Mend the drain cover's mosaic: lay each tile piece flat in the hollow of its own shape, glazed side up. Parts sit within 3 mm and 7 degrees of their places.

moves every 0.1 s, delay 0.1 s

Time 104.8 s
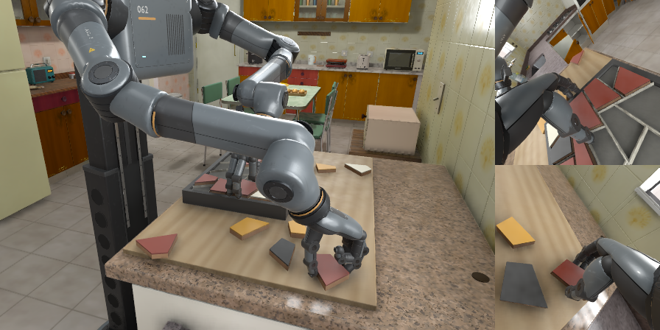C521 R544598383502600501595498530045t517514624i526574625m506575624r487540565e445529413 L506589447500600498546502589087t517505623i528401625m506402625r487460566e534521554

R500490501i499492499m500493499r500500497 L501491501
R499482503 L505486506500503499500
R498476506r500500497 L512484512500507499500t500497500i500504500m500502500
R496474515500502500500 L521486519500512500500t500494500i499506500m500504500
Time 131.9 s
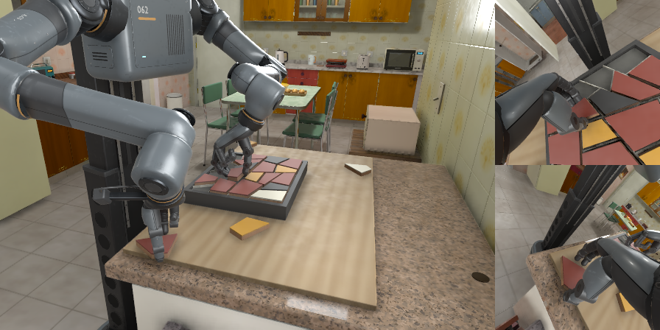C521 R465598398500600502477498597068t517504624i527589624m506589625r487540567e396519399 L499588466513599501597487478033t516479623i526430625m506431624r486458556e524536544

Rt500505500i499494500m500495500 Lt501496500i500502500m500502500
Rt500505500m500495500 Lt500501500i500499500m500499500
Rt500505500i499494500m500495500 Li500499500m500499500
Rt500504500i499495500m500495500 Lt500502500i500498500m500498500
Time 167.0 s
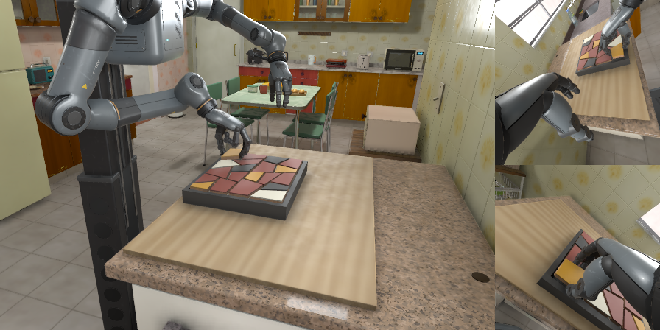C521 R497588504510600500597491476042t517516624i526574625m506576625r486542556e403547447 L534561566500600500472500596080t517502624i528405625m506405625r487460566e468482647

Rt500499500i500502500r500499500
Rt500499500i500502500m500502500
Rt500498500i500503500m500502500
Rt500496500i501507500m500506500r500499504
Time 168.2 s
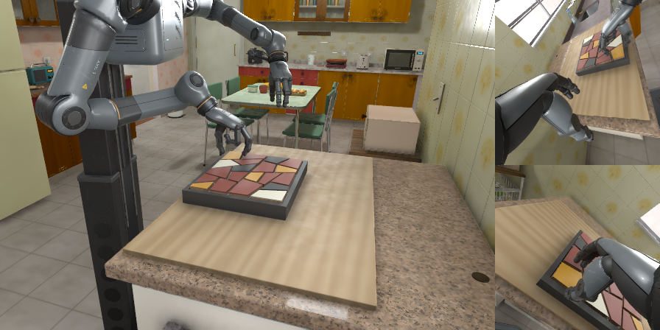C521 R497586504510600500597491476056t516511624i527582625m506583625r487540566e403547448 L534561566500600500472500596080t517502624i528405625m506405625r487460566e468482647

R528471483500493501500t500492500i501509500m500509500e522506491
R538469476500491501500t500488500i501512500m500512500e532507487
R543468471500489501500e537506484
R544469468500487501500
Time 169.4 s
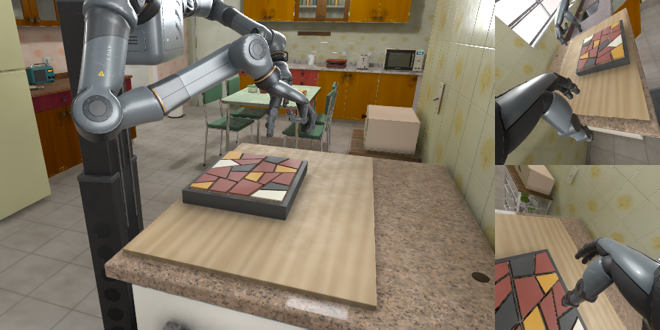C521 R534561468504600502595495530081t516498624i528595625m506595625r487540567e431542423 L534561566500600500472500596080t517502624i528405625m506405625r487460566e468482647

R494499471499486501500
R490499472500486501500
R484500471500486502500
R479500471499487502500
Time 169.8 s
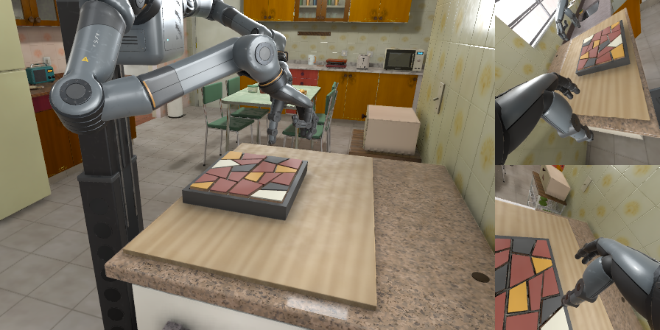C521 R532561456503600502588497547081t516498624i528595625m506595625r487540567e427536416 L534561566500600500472500596080t517502624i528405625m506405625r487460566e468482647

R473500472499487501500
R469500474499487501500
R469500477499488501500
R472500482499490501500
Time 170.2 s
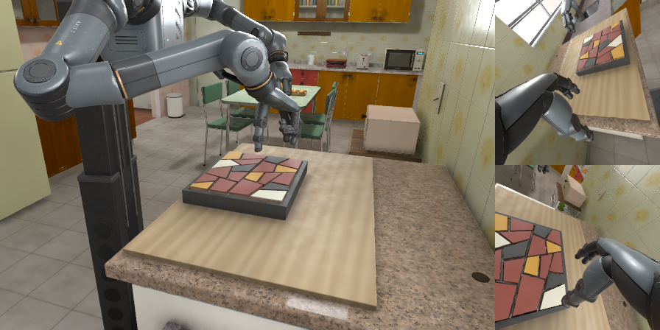C521 R520561444501600501577499563081t516498624i528595625m506595625r487540567e416528412 L534561566500600500472500596080t517502624i528405625m506405625r487460566e468482647

R479500488500493501500
R487500493500496501500
R495500496
hold
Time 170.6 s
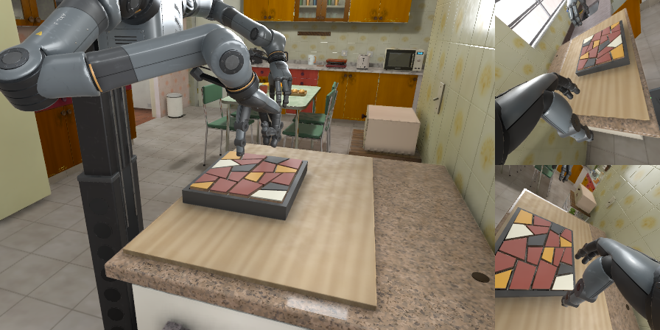C521 R510561438501600500569499572081t516498624i528595625m506595625r487540567e408524412 L534561566500600500472500596080t517502624i528405625m506405625r487460566e468482647

R500500500
hold
hold
hold
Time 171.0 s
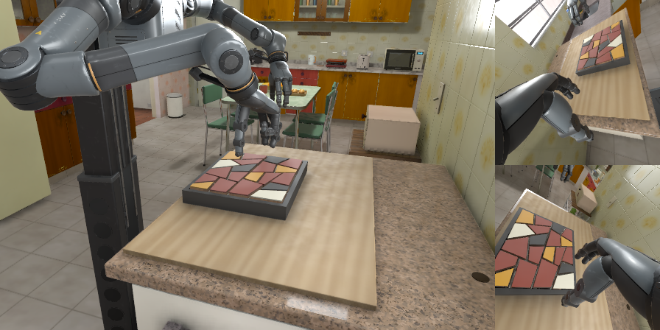C521 R510561437500600500570500572081t516498624i528595625m506595625r487540567e408524412 L534561566500600500472500596080t517502624i528405625m506405625r487460566e468482647

hold
hold
hold
hold
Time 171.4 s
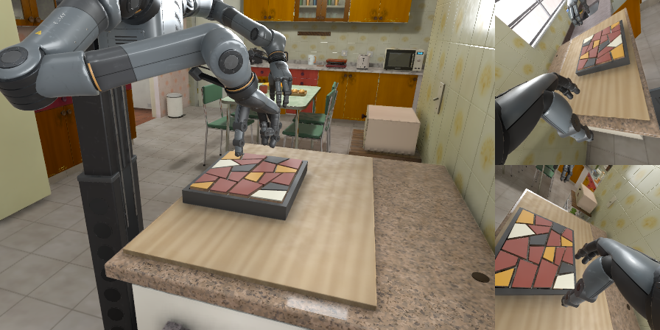C521 R510561437500600500570500572081t516498624i528595625m506595625r487540567e408524412 L534561566500600500472500596080t517502624i528405625m506405625r487460566e468482647

hold
hold
hold
hold
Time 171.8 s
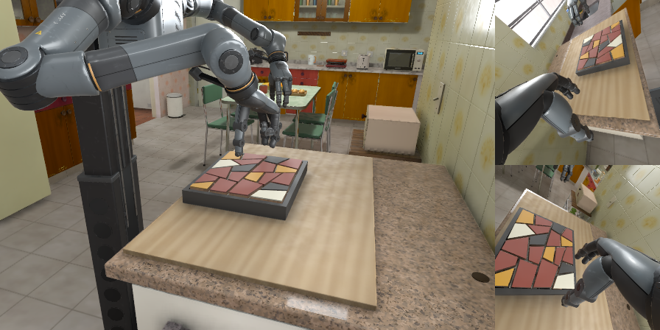C521 R510561437500600500570500572081t516498624i528595625m506595625r487540567e408524412 L534561566500600500472500596080t517502624i528405625m506405625r487460566e468482647

done
